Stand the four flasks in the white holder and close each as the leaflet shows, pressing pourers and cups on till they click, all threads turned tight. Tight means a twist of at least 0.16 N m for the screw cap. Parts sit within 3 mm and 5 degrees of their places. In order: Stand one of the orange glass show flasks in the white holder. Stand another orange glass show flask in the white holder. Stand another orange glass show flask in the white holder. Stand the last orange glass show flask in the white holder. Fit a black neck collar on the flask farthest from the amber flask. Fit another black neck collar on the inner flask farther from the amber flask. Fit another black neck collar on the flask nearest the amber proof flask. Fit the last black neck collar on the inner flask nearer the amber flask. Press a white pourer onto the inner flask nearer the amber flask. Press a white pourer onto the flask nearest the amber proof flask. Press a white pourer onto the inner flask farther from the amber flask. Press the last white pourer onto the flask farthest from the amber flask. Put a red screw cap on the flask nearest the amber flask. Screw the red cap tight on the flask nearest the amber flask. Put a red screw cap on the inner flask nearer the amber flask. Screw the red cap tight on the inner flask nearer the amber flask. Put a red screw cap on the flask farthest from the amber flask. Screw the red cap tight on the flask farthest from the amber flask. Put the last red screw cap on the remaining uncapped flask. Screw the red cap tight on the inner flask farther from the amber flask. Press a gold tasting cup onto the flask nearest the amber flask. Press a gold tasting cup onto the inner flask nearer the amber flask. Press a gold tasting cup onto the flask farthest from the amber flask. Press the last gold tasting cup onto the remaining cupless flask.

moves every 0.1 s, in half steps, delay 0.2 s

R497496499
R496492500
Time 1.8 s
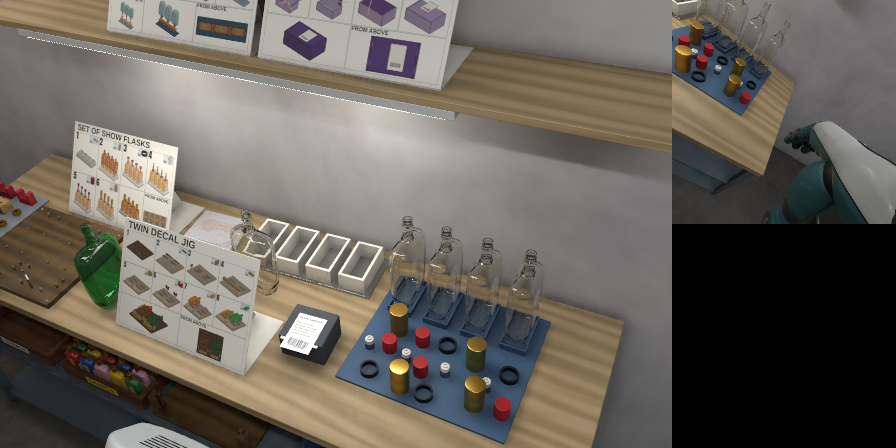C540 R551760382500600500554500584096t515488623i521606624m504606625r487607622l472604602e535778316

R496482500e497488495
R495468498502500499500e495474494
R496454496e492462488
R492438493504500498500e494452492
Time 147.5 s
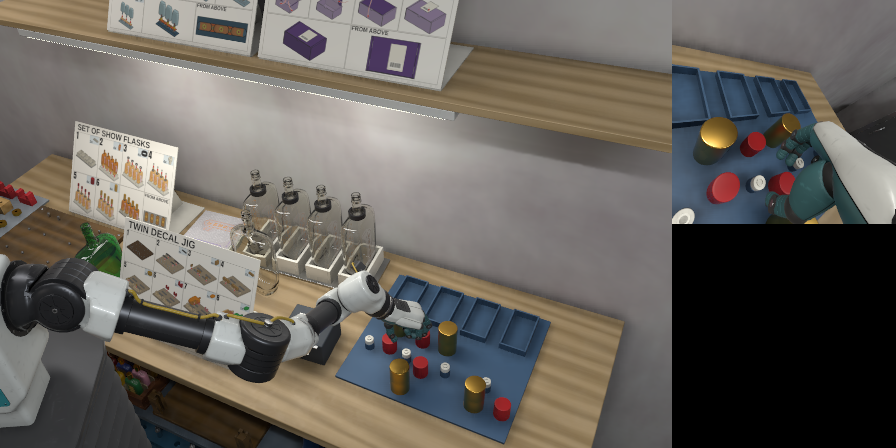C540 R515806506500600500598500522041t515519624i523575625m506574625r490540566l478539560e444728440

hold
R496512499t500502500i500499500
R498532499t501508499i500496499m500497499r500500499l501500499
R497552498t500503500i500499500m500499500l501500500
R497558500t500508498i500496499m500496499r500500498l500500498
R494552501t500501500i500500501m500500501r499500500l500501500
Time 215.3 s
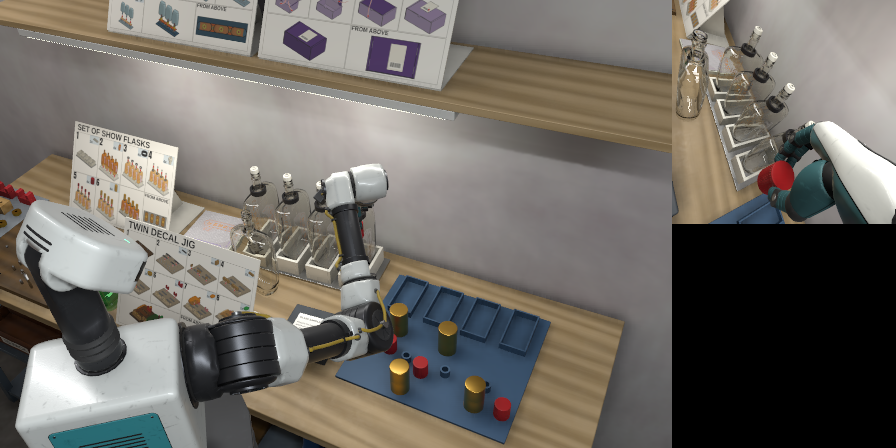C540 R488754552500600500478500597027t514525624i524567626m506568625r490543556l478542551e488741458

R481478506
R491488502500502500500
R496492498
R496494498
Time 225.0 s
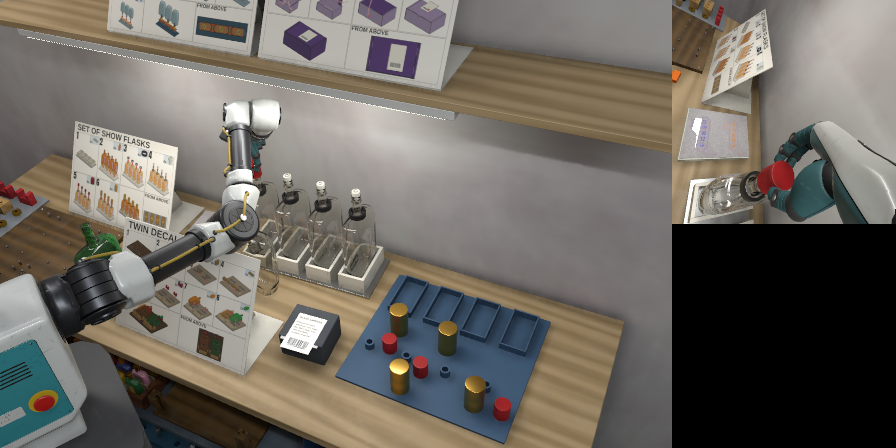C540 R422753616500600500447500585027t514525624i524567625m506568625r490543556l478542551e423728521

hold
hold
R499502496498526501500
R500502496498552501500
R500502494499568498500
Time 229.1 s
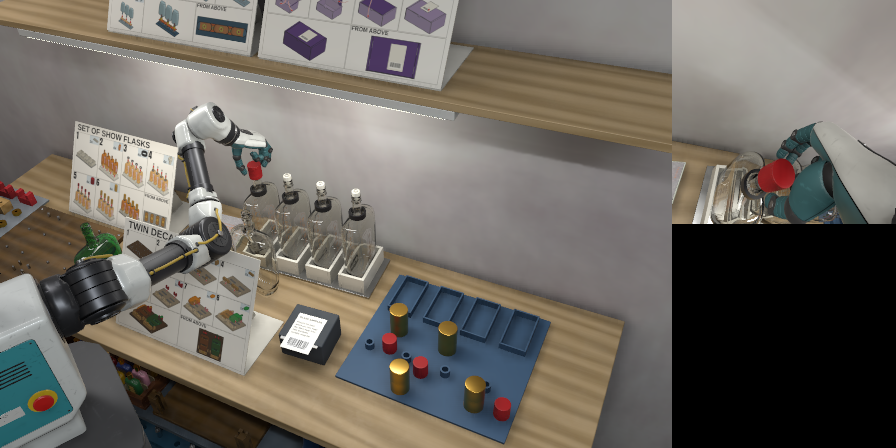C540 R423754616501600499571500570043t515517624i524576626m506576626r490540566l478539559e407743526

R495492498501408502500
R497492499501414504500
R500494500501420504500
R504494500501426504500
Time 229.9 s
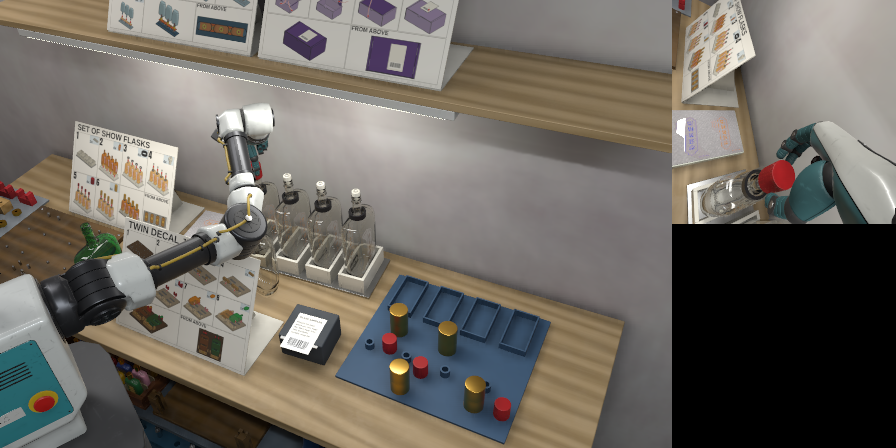C540 R423754616500600499459501591043t515517624i524576626m506576626r490540566l478539559e426727518

hold
hold
hold
hold
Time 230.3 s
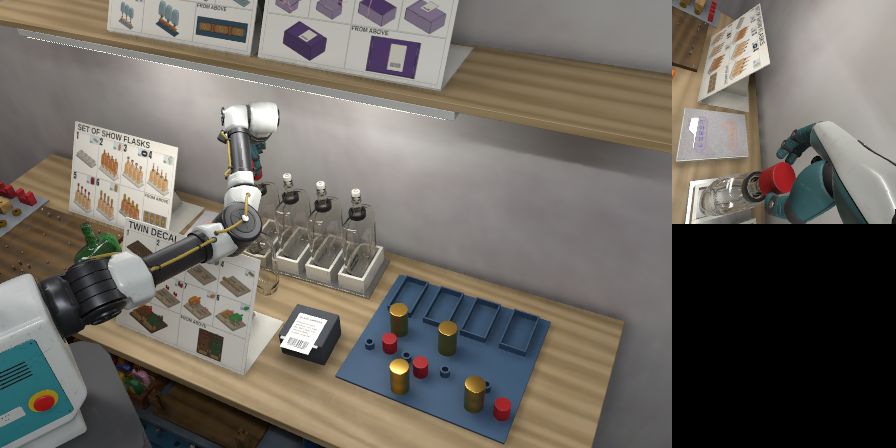C540 R422754616500600500450500587043t515517624i524576626m506576626r490540566l478539559e424728520

R499498496
R499498496
hold
R499496496
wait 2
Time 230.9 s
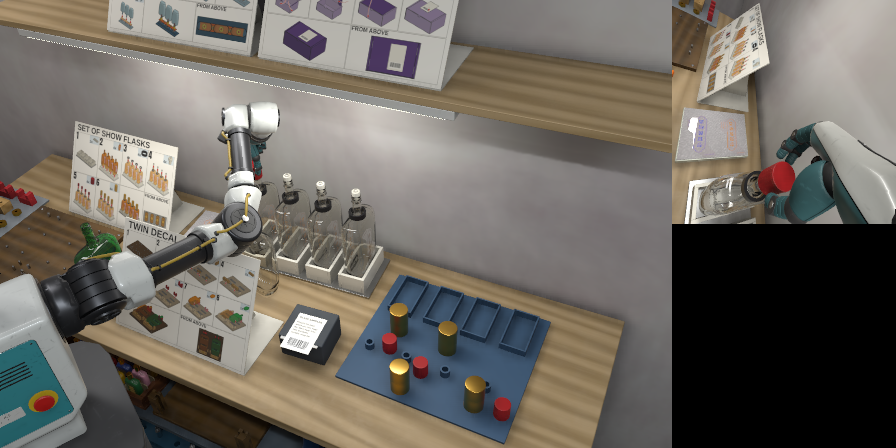C540 R422754616500600500451500587043t515517624i524576626m506576626r490540566l478539559e424728520

R500496496t500505500i500494500m500495500
R501496497m500494500
Rt500505500i500493500m500494500
R499498496t500504500i500493500m500494500
R500500494t500499500i500493500m500494500
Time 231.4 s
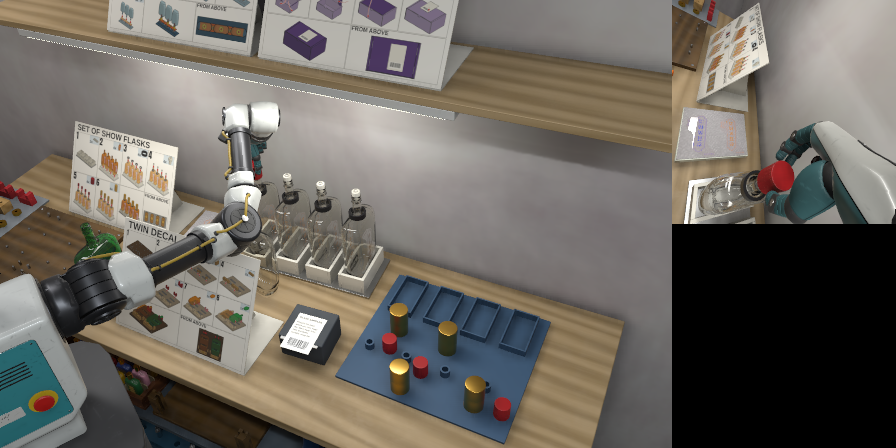C540 R423754616500600500451500587036t515521624i524572626m506572626r490540566l478539559e424728520

R500502496500504500500t500501500i500498500m500499500
R500502496500528500500t501512498i499494498m500495498r500500499l501500499
R500502496500554500500t502524494i499491497m500492496r500500497l501500497
R498500494500568500500t503531490i498487495m499487494
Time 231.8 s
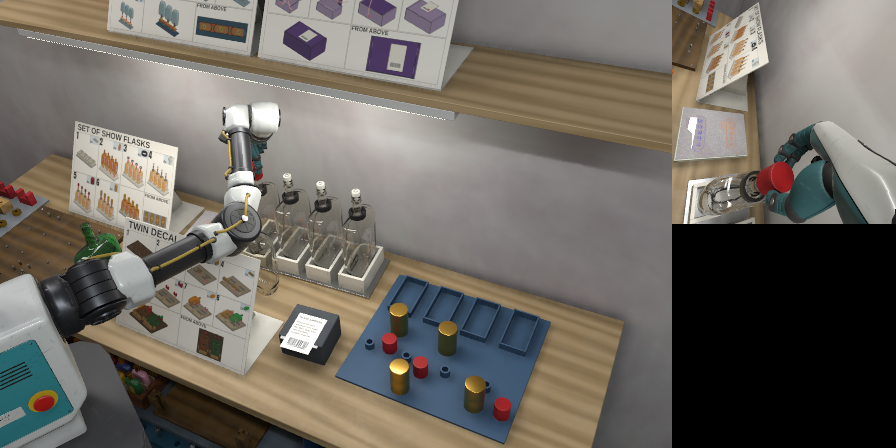C540 R423754616500600500451500587031t515520625i524566626m506567626r490540566l478539559e424728520

R498500494500576500500t503529491i498486496r500500497l501500497
R497500497500582500500i498485495m499485494r500500497l501500497
R497500497500588500500t505528491
R497500499500594500500r500500497l500500498
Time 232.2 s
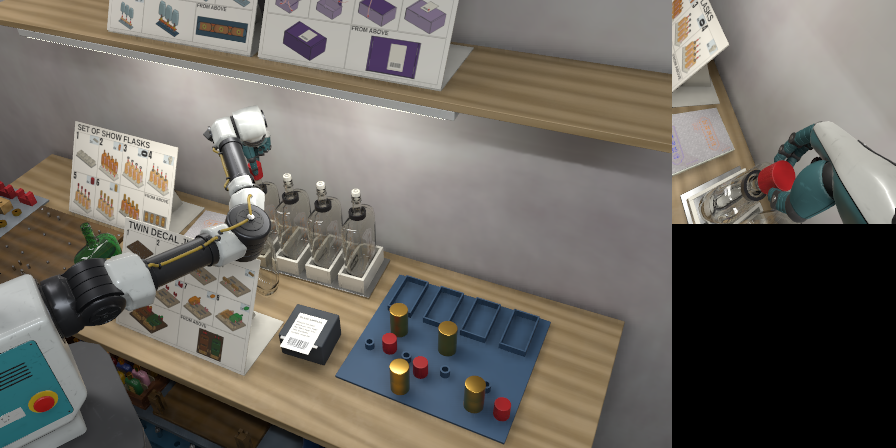C540 R423755616500600500491500600027t514524624i524566625m506567625r490540563l479539556e431726513

R499500496500600500500
R497500497500604500500m500486495r500501497l500501498
R497500497497602499500
R494500496497598499500
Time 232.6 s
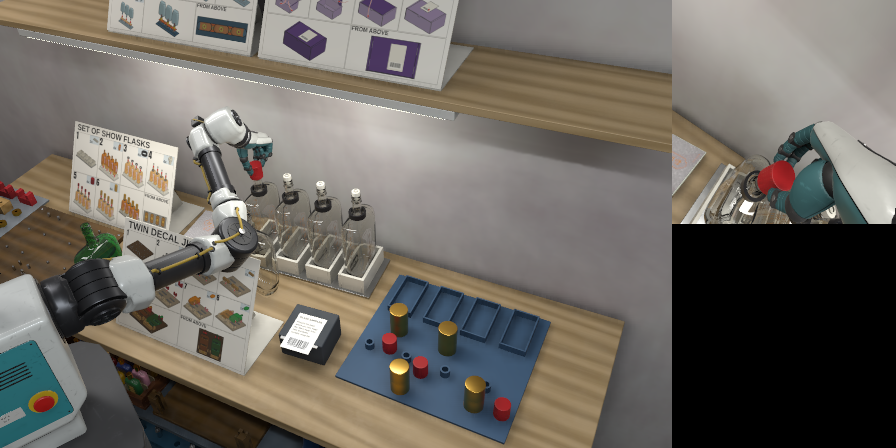C540 R424755616499600501560500580027t515524624i525566625m506567625r490540559l479539554e411742524

R494500496497592499500r499501499l500501499
R496498495497572497500
R496498495497552497500
R498498494499542498500r500501499l500501499
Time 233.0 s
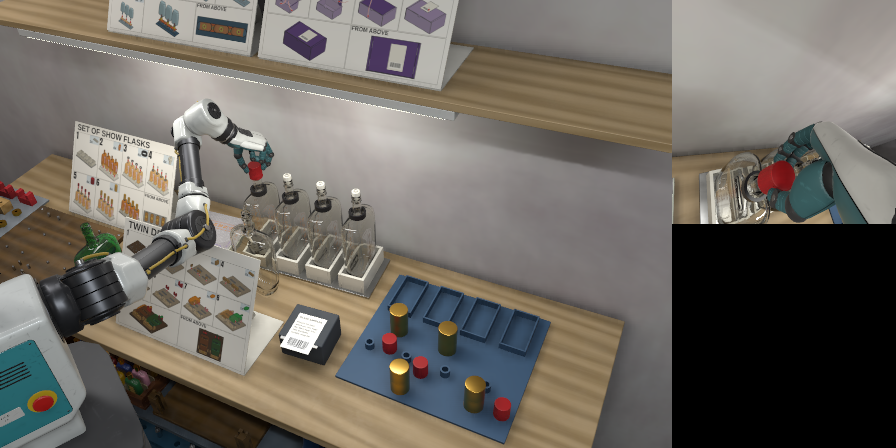C540 R423755616499600501595501532027t514524624i525565625m506567625r490541557l479540552e392739534

R499498496500538500500
R499498496500538500500
R496498495500530500500t505526491i497487496m499487495r500502499
R496498495t506529490i497485495m499486494
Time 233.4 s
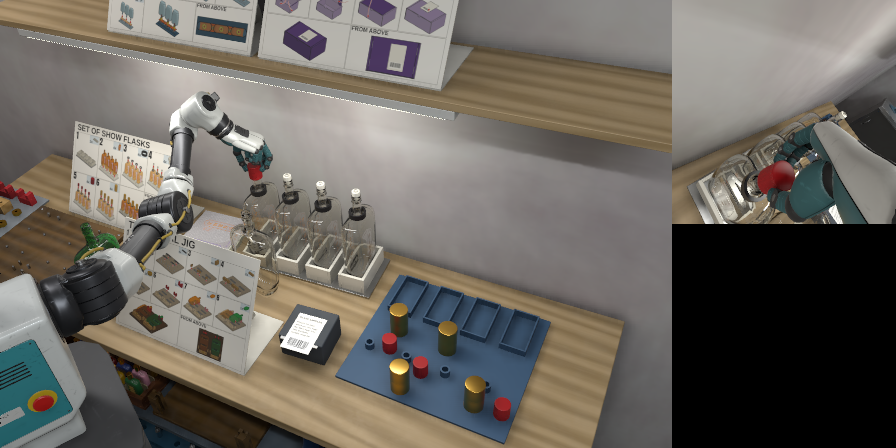C540 R423755616500600500600500500027t514524624i525565625m506567625r490542556l478542551e382729539

Rt505522494i497489497m500489496
hold
Rt505525492i498487496m500488496
Rt503520495i499489497m500490497
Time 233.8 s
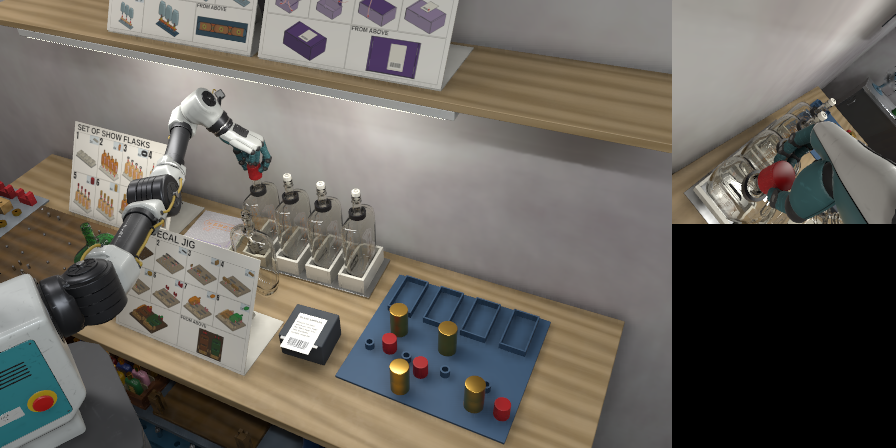C540 R423755616500600500599500487027t515524624i524566625m506567625r490543556l478542551e379720541

R498496494t501507499i500496499m500497499
R498492494500500500500t499499500i500501500m500501500
Rt500497500i499503500m500503500
R500494494500498500500t500496500i499505500m500505500
R500494494500486500500t500494500i500509500m500508500r500498504l500499504
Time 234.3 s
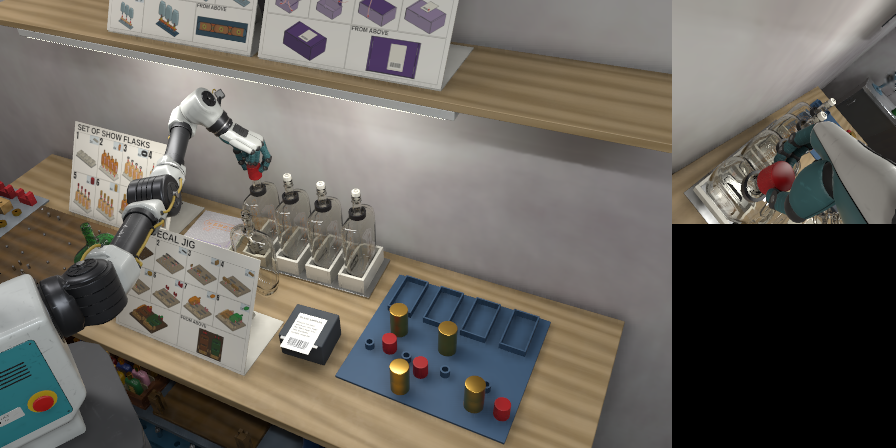C540 R423755616500600500599500487030t515522625i524567625m506568625r490544556l478542551e379719541

R500494494500472500500t500496500i500507500l500499503
R500496494500464500500t500499500m500503500r500498507l501498505
R500496494500462500500r500499504l500500503
R500496494502462499500r500500504l500500503
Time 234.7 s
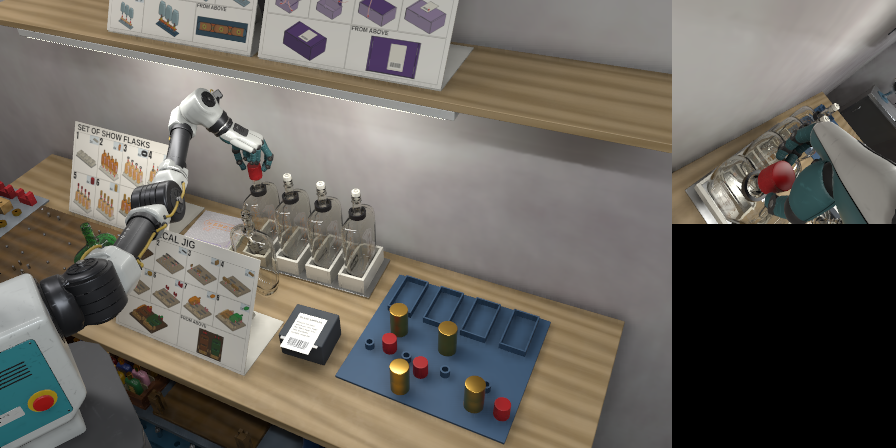C540 R423754616500600500600500496043t515517624i524575626m506576626r490542559l478541553e381726540

R498496494500452500500r500500502l500500503
R500496496500432500500r500500502l500500502
R501496497501416502500r500500502
R500496496501406502500l501499501
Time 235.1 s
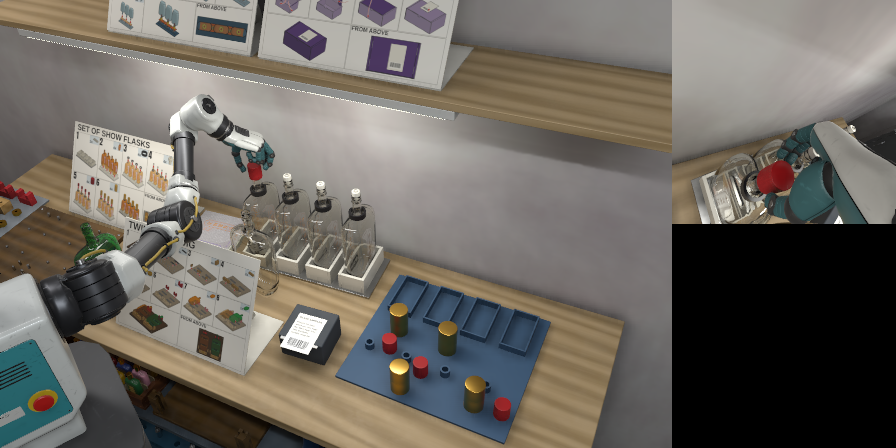C540 R423754616500600500597500524044t515517624i523576626m506576626r490541564l478540557e388737535

R500494496501402502500r500499501l501499501
R499494496500398500500
R497494497501398502500
R497494497501404504500
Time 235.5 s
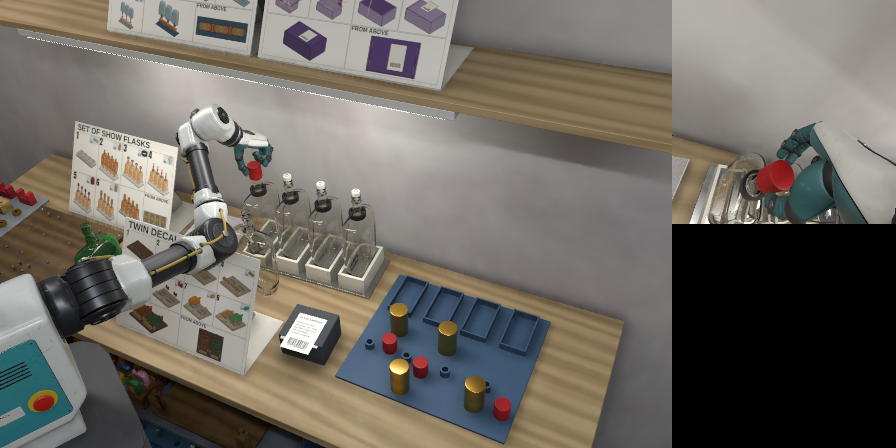C540 R423755616501600499565500576043t515518624i523576626m506576626r490541566l479539559e411742524

R497492499501410504500
R499492498501416504500
R502494499501424502500
R503494501501430502500
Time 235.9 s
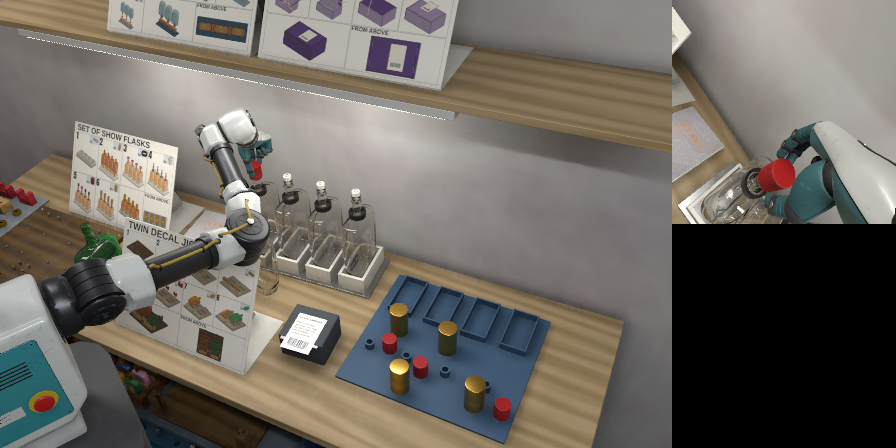C540 R423755616501600499502501600043t515518624i523576626m506576626r490540566l479539559e430727514

R497498499501442502500
R495498498501466502500
hold
hold
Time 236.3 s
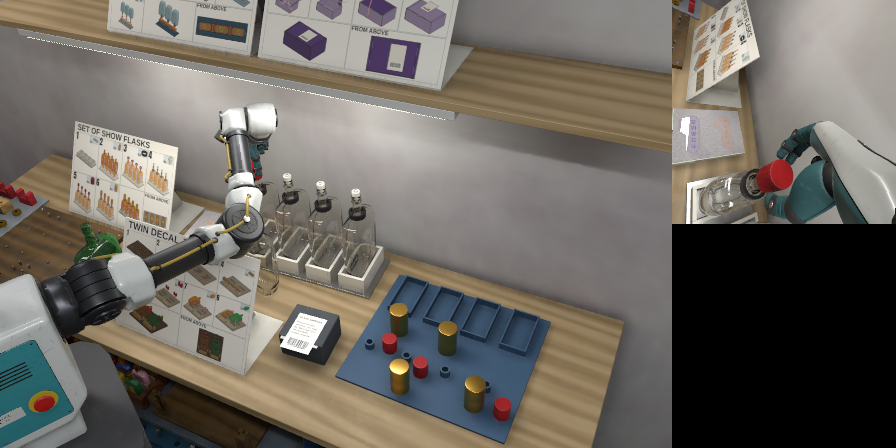C540 R423754616500600500452500588043t515518624i523576626m506576626r490540566l479539559e423728520

hold
hold
hold
Rt500505500i500495500m500494500
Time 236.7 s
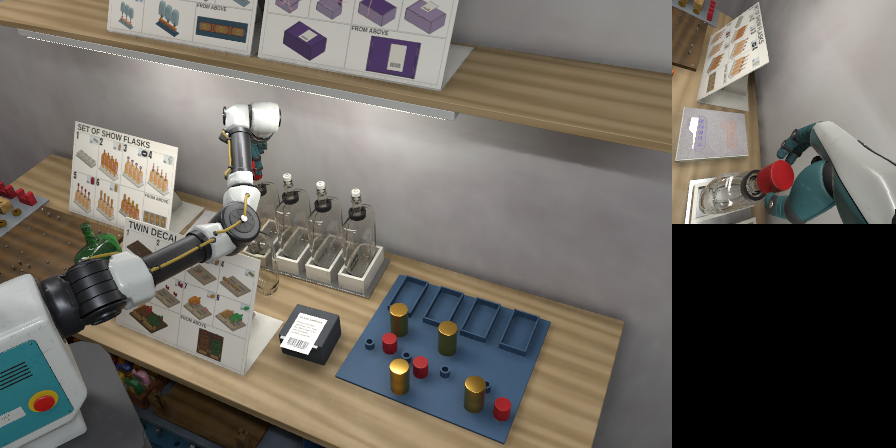C540 R423754616500600500451500587043t515518624i523576626m506576626r490540566l479539559e423728521

hold
R498496494t500505500i500495500m500494500
Rt500504500i500495500m500494500
Rt500504500i500495500m500494500
Rt500499500i500495500m500499500
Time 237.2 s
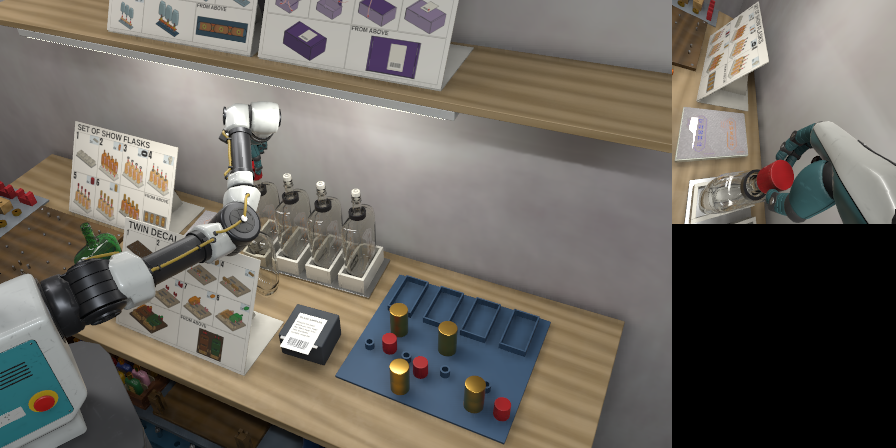C540 R423754616500600500451500587033t515522625i523571626m506570626r490540566l479539559e423728521

Rt500506498i500498499m500497498
Rt501518496i499494498m500492497r500501498l500500498
Rt502528492i499489497m499487495r500500497
Rt503529491i498486496m499486494r500500497l501500497
Rm499485494r500500497
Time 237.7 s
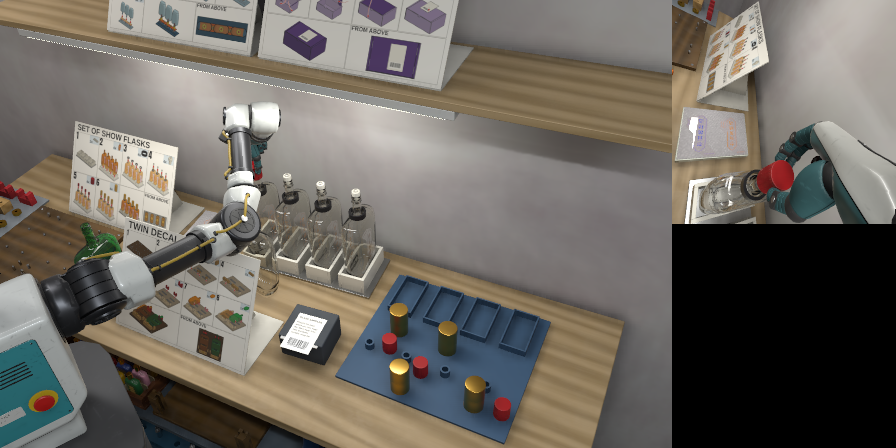C540 R423754616500600499451500587029t515524624i523568625m507568625r490540565l479539558e423728521

Ri498486496r500500497l501501498
Rr500500497l500500498
R499500496r500500497l500500498
R499502496502512499500
R500500496502538499500r500501497l500501498
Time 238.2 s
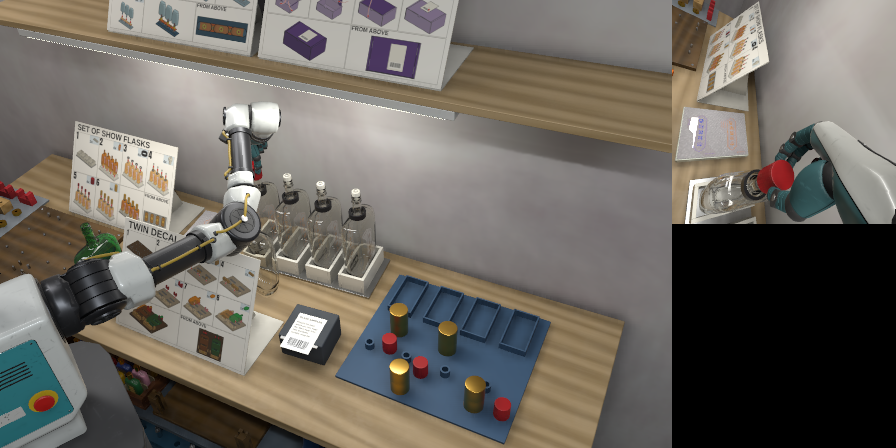C540 R423754616500600499451500587028t515525624i523568625m506568625r490540561l479540555e423728520

R500500496500560500500
R499500496500572500500
R495502498500580500500r499501499l500501499
R495502498500586500500
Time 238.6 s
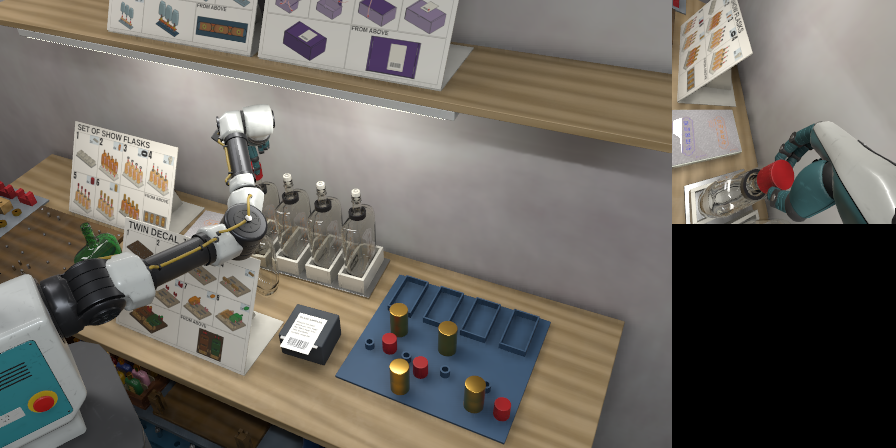C540 R423754616500600500471500596028t515525624i523568625m506567625r491541558l479540553e429726515

R497502497500592500500
R497502499500598500500r500501499l500501499
R497502499500604500500
R495502498500606500500
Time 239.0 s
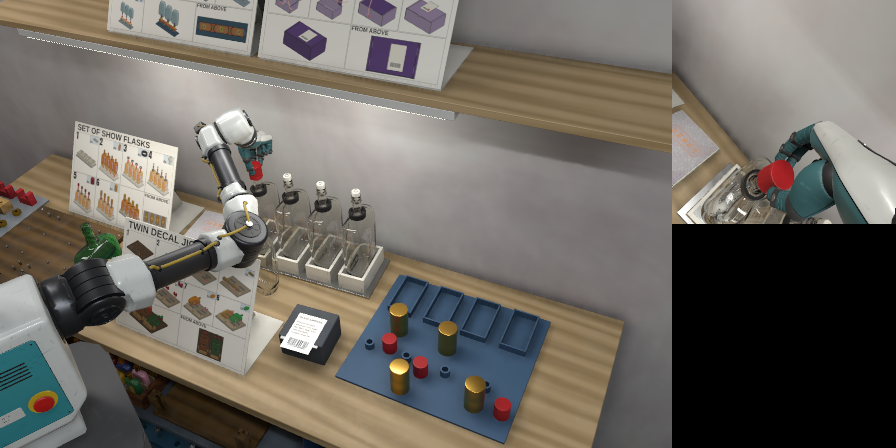C540 R423755616500600500536500593028t515525624i523568625m506567625r490542557l478541552e421737519

R495502498499604498500
R495502498497598499500
R495502498497584499500
R496502495499562496500
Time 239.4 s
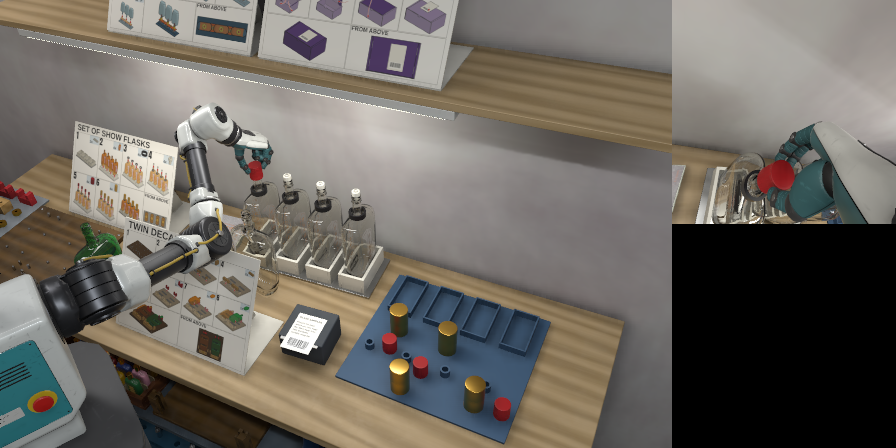C540 R424755616499600501584501555028t515524624i523568625m506567625r490542556l478542551e401742529

R498500494499546496500
R499500496499542498500
R499500498500540500500
R497500497500536500500
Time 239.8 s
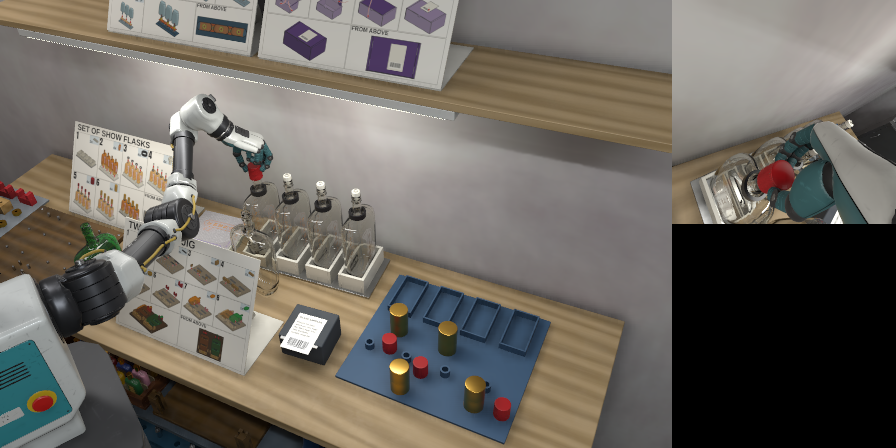C540 R423755616500600500599500511028t515524624i523568625m506567625r490542556l478542551e385733538

R496500495500522500500
hold
hold
Rm500486495r500501500
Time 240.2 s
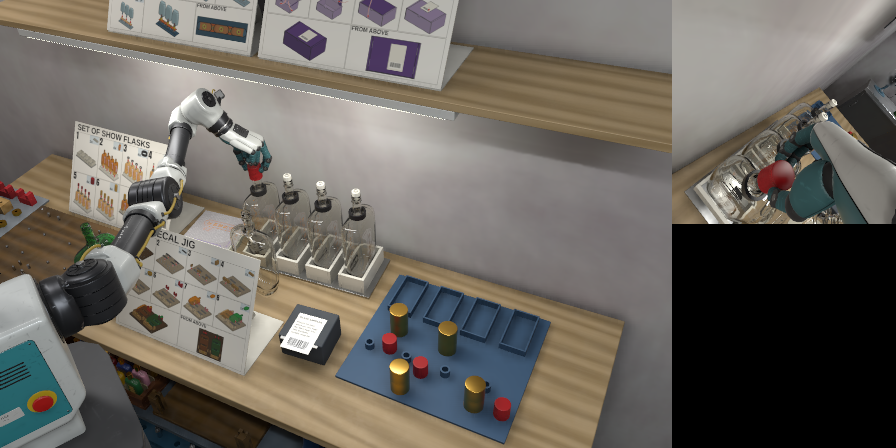C540 R423755616500600500599500487028t515525624i523567625m506567625r490542556l478542551e379720541

R498498494t501514497i499494499m500493498
R498496494t500499500i500501500m499500500r500499500
Rt500498500i500502500m500502500r500499500
R499496496500498500500t500496500i500504500m500504500
R499496496500486500500t501494500i500508500m501508500r500499502l500499502
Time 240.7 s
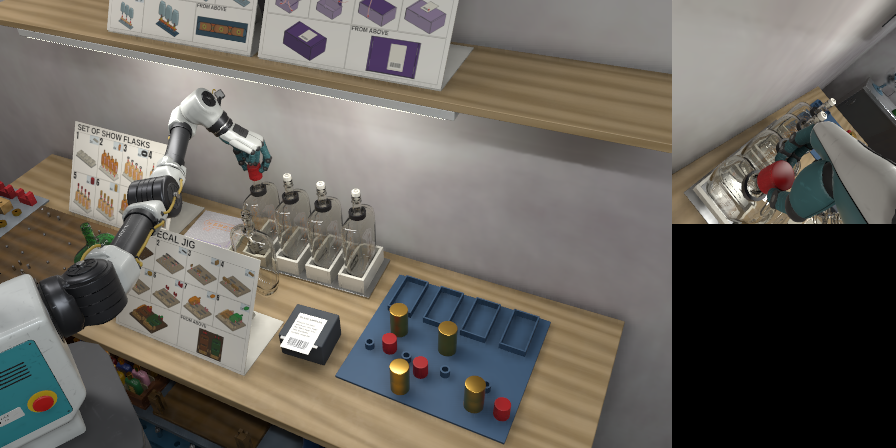C540 R423755616500600500599500487031t514523625i523569625m505568626r490542556l478542551e379720541

R498494494500472500500i500506500r500499504
R499496492500464500500t501497500m500504500l501498506
R500494494500462500500t500500499r500499506l500499503
R500496494500462500500t500501500l501498504
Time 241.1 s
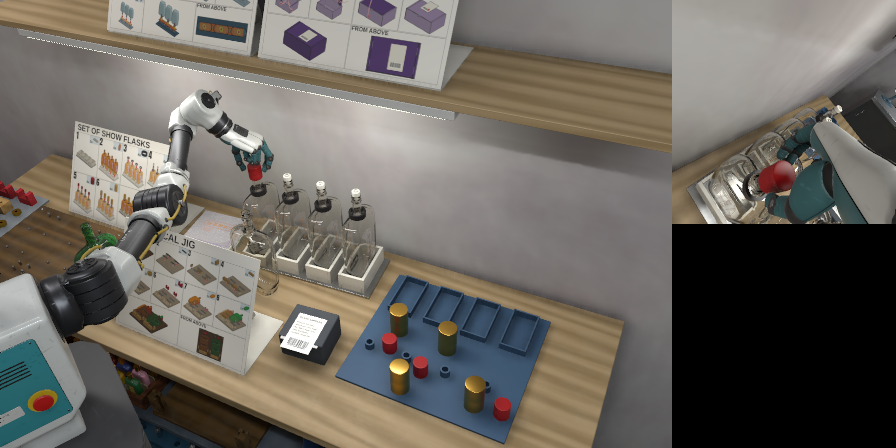C540 R423755616500600500600500499044t515517624i523576625m506576626r490541559l478541553e381726540

R500496496500450500500r500500504l501499503
R500496496500430500500r500500502
R500496496503414501500r500500502l500500502
R500496496503402501500
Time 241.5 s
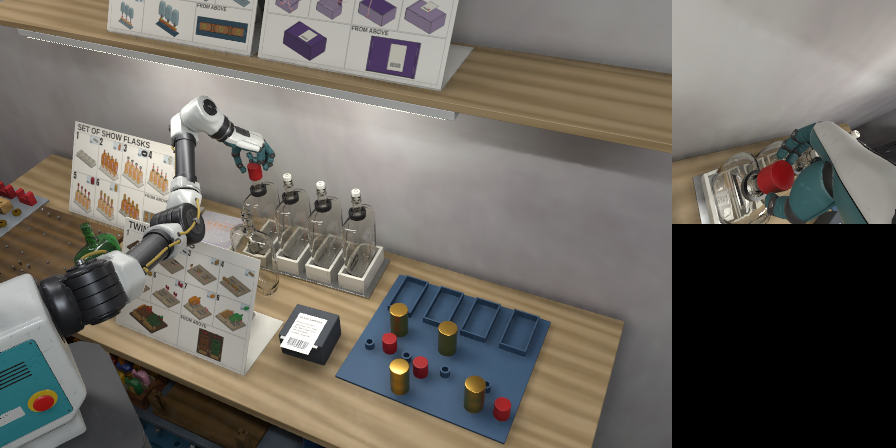C540 R423755616500600499595500531043t515518624i523576625m506576626r490540564l479539558e389737535

R500494496500396500500
R499494496500394500500
R497494497501398502500
R497492497500406504500
